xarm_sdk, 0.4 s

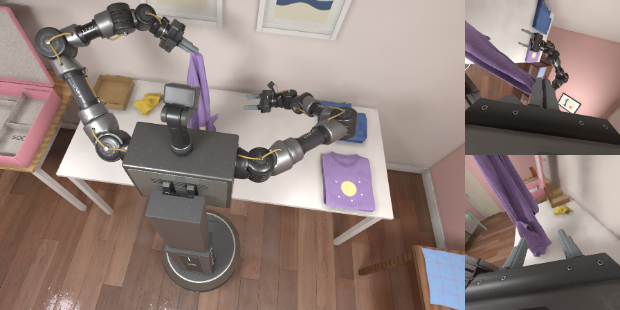R 516 -187 1212, 6 93 -36, 99 -9 -9, 60. L 461 40 1544, 2 -81 -58, 10 -58 81, 4. Base. Camera -412 -193 2344, 48 3 -88, 13 -99 4
right.set_servo_cartesian([515.9, -186.6, 1211.6, -166.6, -68.3, 72.2])
right.set_gripper_position(466)
left.set_servo_cartesian([461.4, 40.3, 1543.7, 125.6, 4.3, 4.2])
left.set_gripper_position(35)
base.move(0.0, 0.0, 0.0)

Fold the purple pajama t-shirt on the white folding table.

right.set_servo_cartesian([517.2, -178.5, 1203.9, -179.3, -69.9, 89.0])
left.set_servo_cartesian([458.0, 44.5, 1542.0, 125.6, 4.3, 0.8])
left.set_gripper_position(0)
